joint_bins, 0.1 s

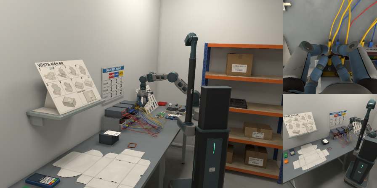R joints -9 -56 42 63 0 73 -43, 435 477 162, 1 3 -100, -31 95 3, 19, tips 0 -19 157, 19 0 157, 0 19 157, -19 0 157. Torso joints 583. Base. Camera -1812 789 731, 97 -13 -20, -13 -99 3

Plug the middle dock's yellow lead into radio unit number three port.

129 127 124 130 128 131 128 55 128 128 128 128 128 128 128 128 128 128 128 128 128 128 128 128
